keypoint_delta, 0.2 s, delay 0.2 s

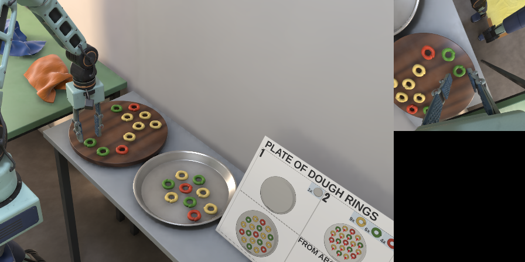R -267 1039 1218, 0 100 0, -84 0 -54, 47. Base. Camera 1110, 4 64 77, 100 -6 0

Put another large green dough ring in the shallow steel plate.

R500510499500500500500500500 B500500500
